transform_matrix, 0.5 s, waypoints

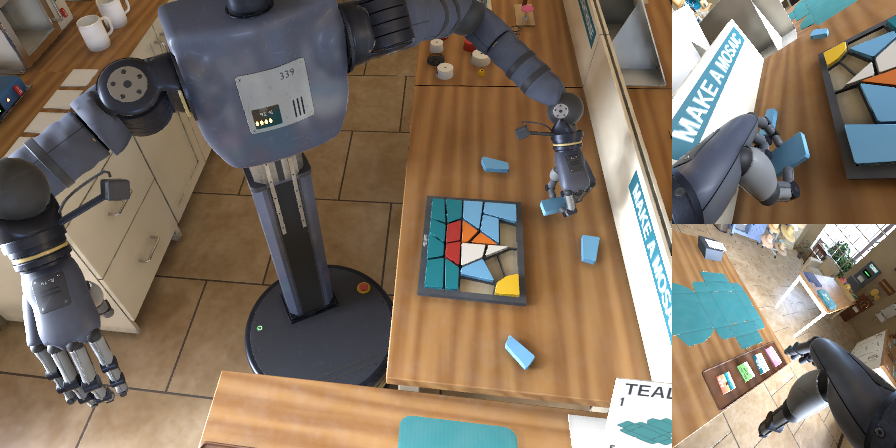R 481 -336 406, 0 0 -100, 100 0 0, 96, tips 15 -12 123, 21 106 124, 4 106 125, -13 107 122, -28 104 102. L 291 558 36, 1 -5 -100, -99 17 -1, 19, tips 17 -23 107, 17 -69 108, 7 -45 63, -10 -42 56, -22 -42 51. Base. Camera 882 -132 978, -62 17 -76, 36 93 -9
right matrix: 0.000 1.000 0.000 0.481 1.000 0.000 0.000 -0.336 0.000 0.000 -1.000 0.406; gripper: 0.096; thumb: 0.015 -0.012 0.123; index: 0.021 0.106 0.124; middle: 0.004 0.106 0.125; ring: -0.013 0.107 0.122; little: -0.028 0.104 0.102
left matrix: -0.169 -0.986 0.006 0.291 -0.985 0.169 -0.045 0.558 0.043 -0.013 -0.999 0.036; gripper: 0.019; thumb: 0.017 -0.023 0.107; index: 0.017 -0.069 0.108; middle: 0.007 -0.045 0.063; ring: -0.010 -0.042 0.056; little: -0.022 -0.042 0.051
base: 0.000 0.000 0.000

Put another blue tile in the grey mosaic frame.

right matrix: 0.000 1.000 0.000 0.481 1.000 0.000 0.000 -0.337 0.000 0.000 -1.000 0.405
left matrix: -0.857 -0.516 0.005 0.296 -0.513 0.852 -0.104 0.499 0.050 -0.092 -0.995 0.035; gripper: 0.004; thumb: 0.018 -0.029 0.104; index: 0.018 -0.062 0.106; ring: -0.011 -0.043 0.056; little: -0.021 -0.042 0.051
